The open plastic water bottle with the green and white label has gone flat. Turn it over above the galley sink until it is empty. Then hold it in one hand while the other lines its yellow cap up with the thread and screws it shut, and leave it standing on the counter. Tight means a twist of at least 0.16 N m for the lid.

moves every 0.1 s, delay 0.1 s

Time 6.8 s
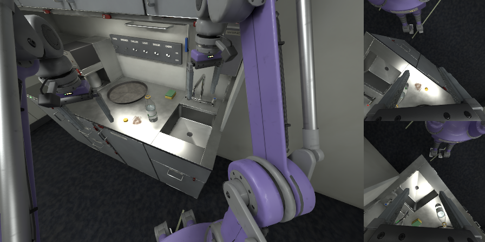C548 R516565339500600500407500463080e534558262 L426579316500600500407500464080e451558229

hold
R499504504502497499500
R497511510505493497500
R495517516507489496500
R493520520509486495500
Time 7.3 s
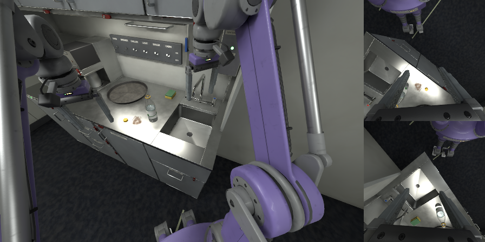C548 R515570343503600506411506455080e534557258 L426579316500600500407500464080e451558229

R489524524511483493500
R486528527513480491500
R482530528514478490500
R479530528514477489500
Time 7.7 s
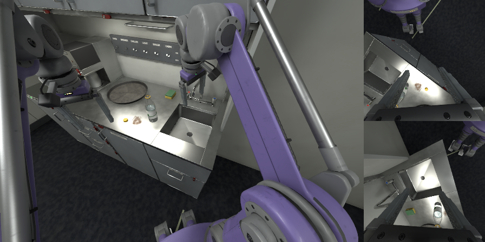C548 R509582354511596527430527434080e537555249 L426579316500600500407500464080e451558229

R477529527514477488500
R475529526514477488500
R474528523513477487500
R473526521513477486500
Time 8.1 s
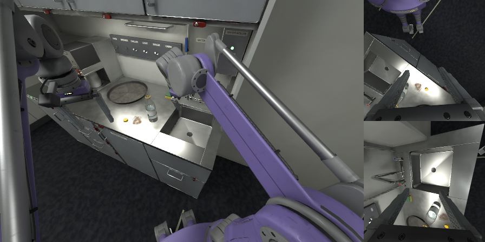C548 R498595366515585550464552423080e540555246 L426579316500600500407500464080e451558229

R472525519513478485500
R471524516512478485500
R471523514512479484500
R472522513512480483500
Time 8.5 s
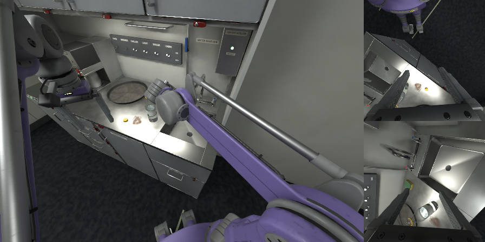C548 R485605373514570570504571429080e540555247 L426579316500600500407500464080e451558229

R472520511512480483500
R473519509513480482500
R474518506513481481500
R475517505512482480500
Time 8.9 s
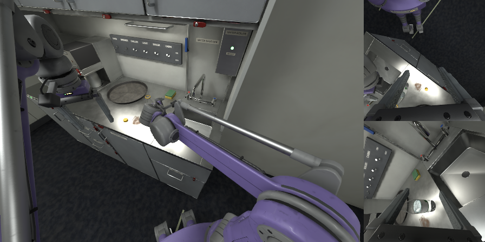C548 R473614377507551585543575451080e537555251 L426579316500600500407500464080e451558229

R476516504512483480500
R477515503513484480500
R479514501513485479500
R481513500513485478500
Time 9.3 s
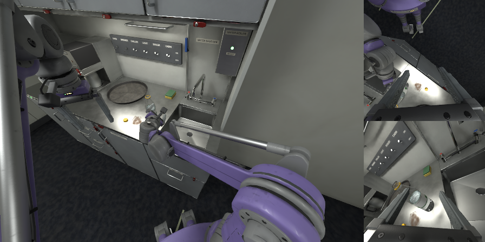C548 R463621378499533595575563479080e532557256 L426579316500600500407500464080e451558229

R483511500513486478500
R484510499513488478500
R486509499514489478500
R488508499513490478500
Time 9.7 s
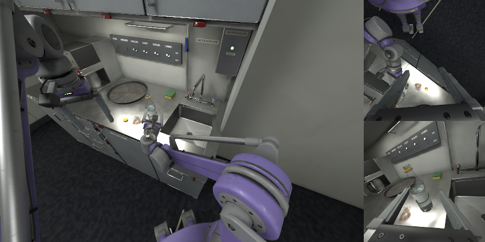C548 R456625378488514598594535506080e525559262 L426579316500600500407500464080e451558229

R490506498512492480500
R492504498511493483500
R495503499509494487500
R497502500507496490500
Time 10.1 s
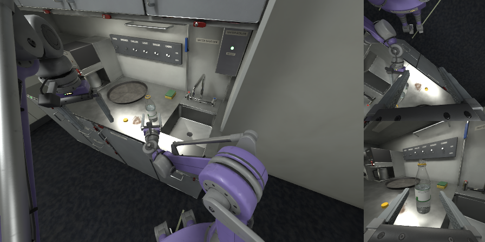C548 R453627378480502598598507520080e521561267 L426579316500600500407500464080e451558229

R498502500504498493500
R499501500
hold
hold
R498500509
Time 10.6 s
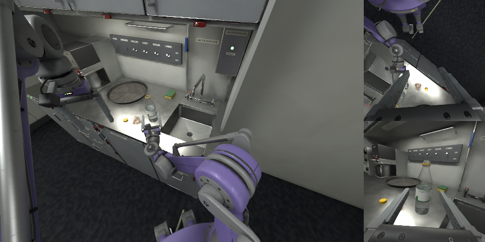C548 R452628377478500598598500522080e520562268 L426579316500600500407500464080e451558229

R496500518
R494500525
R493500528500500500495
R493500531
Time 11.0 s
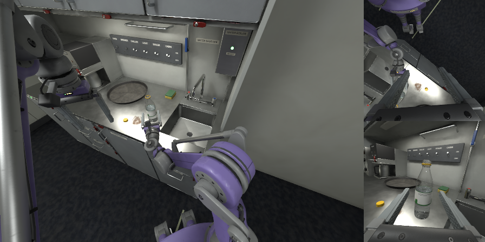C548 R450628386478500598598500522080e517564272 L426579316500600500407500464080e451558229

R492500531
R493500528
R494500523500500500495
R496500518
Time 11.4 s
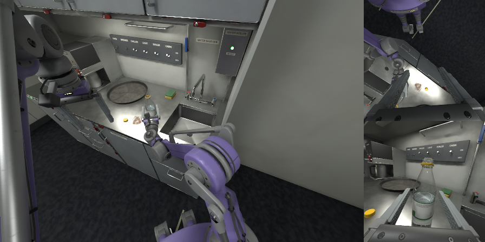C548 R447628399478500598598500522070e514568278 L426579316500600500407500464080e451558229

R498500514500500500496
R499500507
hold
hold
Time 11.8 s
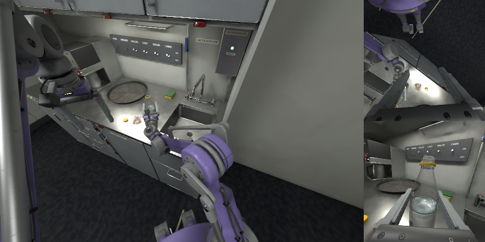C548 R446628404478500598598500522066e513569280 L426579316500600500407500464080e451558229

R500500500500500500495
hold
R500500500500500500495
hold
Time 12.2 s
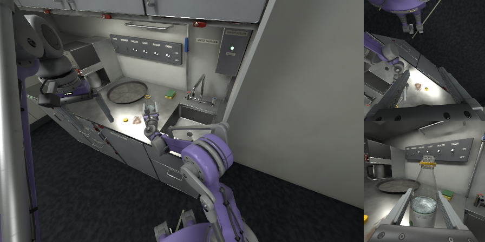C548 R446628404478500598598500522062e513569280 L426579316500600500407500464080e451558229

R499500500500500500495
R499500500500500500505
R500497499500500500505
R500492498
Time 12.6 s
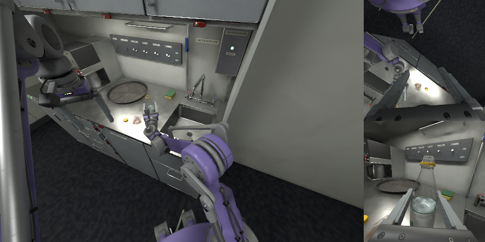C548 R446628404478500598598500522059e513569280 L426579316500600500407500464080e451558229

R501487497500500500505
R501484496
R501484496501500500505
R501486497
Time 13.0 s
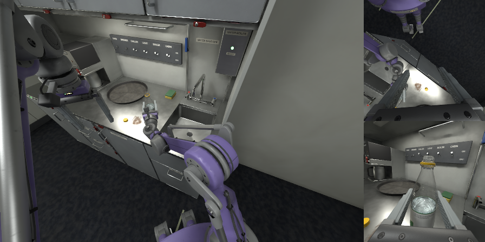C548 R446622402478500598598500522059e515567277 L426579316500600500407500464080e451558229

R500490498
hold
R500499500500500500505
hold
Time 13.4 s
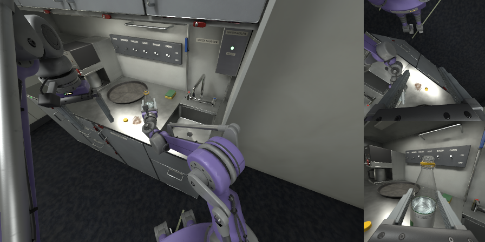C548 R446619401478500598598500522058e516566275 L426579316500600500407500464080e451558229

hold
R505499498500504500500
R511499497500509500500
R516499495500513500500
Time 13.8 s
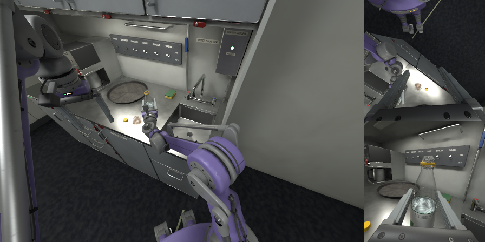C548 R448619401482500598598500518058e516566275 L426579316500600500407500464080e451558229

R519499494500515500500
R524499492500518501500
R530500491500521502500
R533501490501521507500
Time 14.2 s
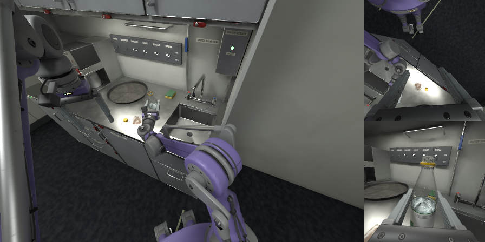C548 R457619398507500600600500493058e514566275 L426579316500600500407500464080e451558229

R533502491503519513500
R531503492505515518500
R527503494506511520500 L500501501500499500472
R522503495507508521500 L498506505500495499500
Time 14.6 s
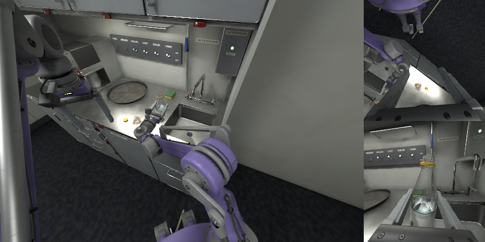C548 R471620394532500595593522469058e513567275 L426579316500600500407500463080e451558229

R518503496508506522500 L496512510500490499500
R514504498509505523500 L494517515500486498500
R511504499510504523500 L494520519501482497500
R506505500510502522500 L493523523501478497500
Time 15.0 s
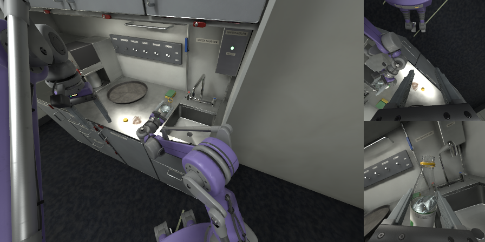C548 R478622393540500592577555467058e513567276 L424585321502600500415502448052e450558232

R502507501509501522500 L491526525501476497500
R497510503509500522500 L490528527501474496500
R493510503510500522500 L490529528501473496500
R491510503510500523500 L491529529501472496500
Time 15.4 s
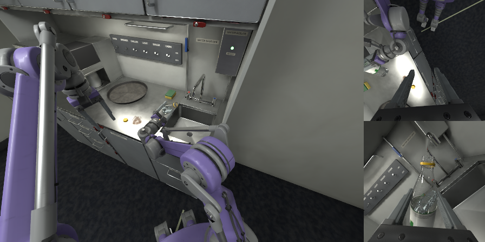C548 R479626394541500591553581476058e511569278 L421596332507600503440507420052e447561238

R492510503510500523500 L491528528501472496500
R494508503510500522500 L490527527501472496500
R496505502510500522500 L490526528501472497500
R497503501510500523500 L491526528501472497500
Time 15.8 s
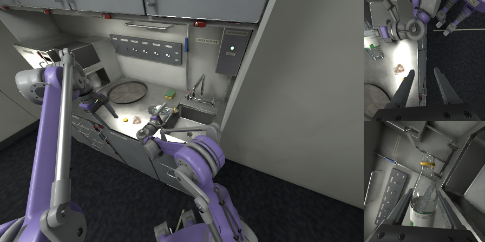C548 R476630395541500591523597490058e508572281 L416609345511599508479510403052e444564245

R499501500510500523500 L491525527501472496500
R501500499510500522500 L491524526501472496500
R503499499510500522500 L491524526501472496500
R506498498510500523500 L491523526501472496500
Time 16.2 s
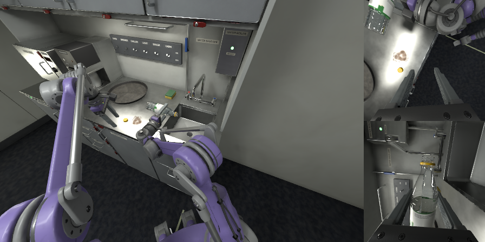C548 R475631395541500591489599505058e508572281 L412620357511598514522511403052e441569253

R508497497510500523500 L491522526501472496500
R510496495510500522500 L491522525501472497500
R511495494510500522500 L491521525501472497500
R513494494509500522500 L491520525501472496500
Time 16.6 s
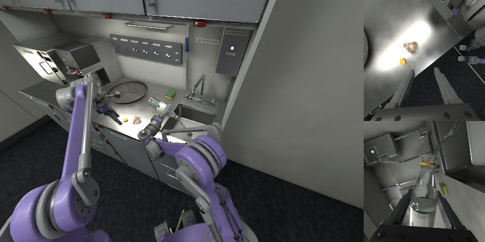C548 R479629394541500591457588520058e511570279 L408630368510598520561510421052e439575260

R514494494509500522500 L491520524501472496500
R515494493510500522500 L491519524501472496500
R517494492510500522500 L492518524502473497500
R517494493510500521500 L492517522501474497500
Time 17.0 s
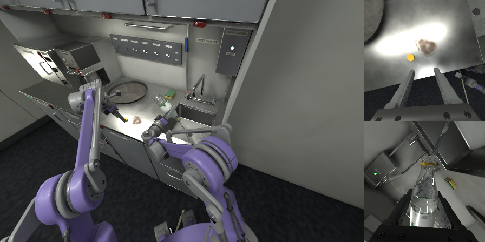C548 R485627391541500591430565531058e515566275 L404639379506597524589506454052e436582267

R516495493509500519500 L493515520501476497500
R514497493508500517500 L494513517501479497500
R513498494507500515500 L495511514501482497500
R511498495505500512500 L496508511501485498500
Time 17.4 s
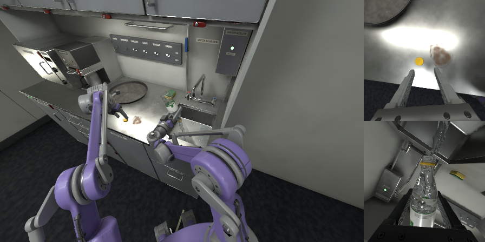C548 R492625388541500591416538538058e519563272 L402645387502596527599502487052e435589274

R509498496504500510500 L497506509500489499500
R505499498 L498503505500494500500
hold
R500500500500501500500
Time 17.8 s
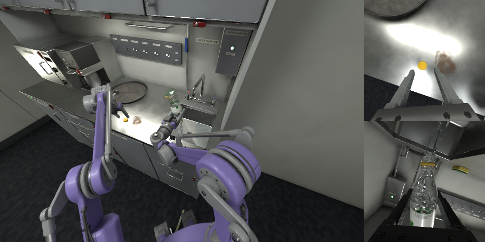C548 R495625386540500591412526539058e521562270 L400647391500596527600500501052e435592276

hold
hold
hold
hold
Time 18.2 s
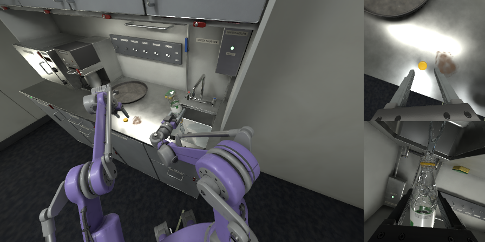C548 R495625386541500591412526540058e520563271 L400647391499596527600500501052e435592276

hold
hold
R500500500500500500505
hold
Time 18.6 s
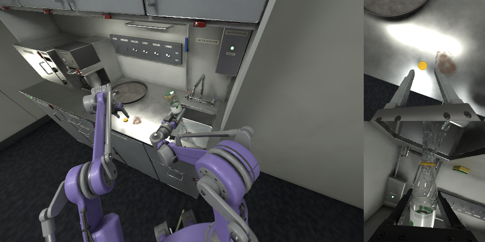C548 R495625386541500591412526540058e520563271 L400647391499596527600500501052e435592276

hold
hold
hold
hold
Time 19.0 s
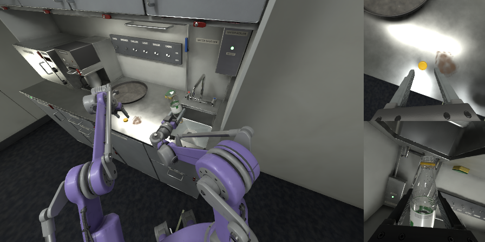C548 R495625386541500591412526540058e520563271 L400647391499596527600500501052e435592276

hold
hold
L499505502500500500488
L498509505
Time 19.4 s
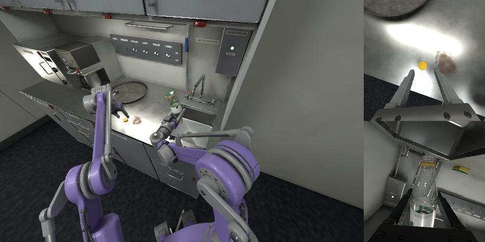C548 R495625386541500591412526540058e520563271 L400647391499596527600500501052e434592276

L498513506
L498514506
L498514505
L499513504
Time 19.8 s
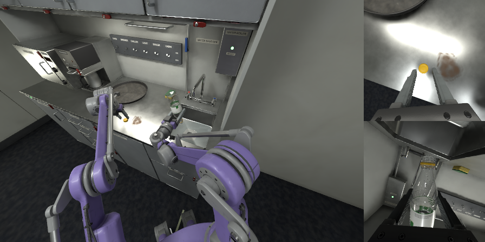C548 R495625386541500591412526540058e520563271 L400653393499596527600500501040e434596278

L499511502
L499509501
L500505500
hold
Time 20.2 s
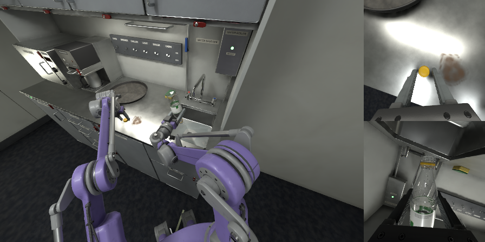C548 R495625386541500591412526540058e520563271 L399658394499596527600500501040e433597279

L500500500
L500500500500500500460
hold
hold
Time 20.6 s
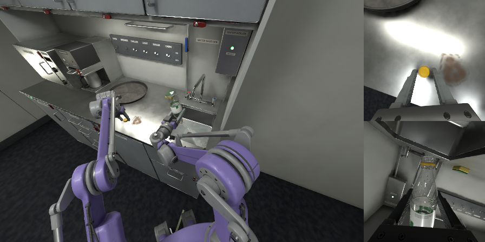C548 R495625386541500591412526540058e520563271 L399658394499596527600500501040e434597279

hold
hold
hold
L500499500
